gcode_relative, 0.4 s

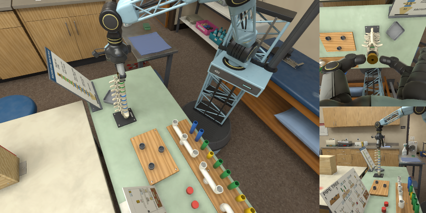R 704 -391 380, 0 -1 -100, -49 -87 1, 34, tips 0 -30 158, 30 125 157, 0 28 160, -30 125 157. Base. Camera 1106 129 934, -53 -34 -78, -62 78 8

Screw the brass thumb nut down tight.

G91 G1 X1.2 Y0.9 Z0.2 A0.2 B-0.1 C39.7 S33.8
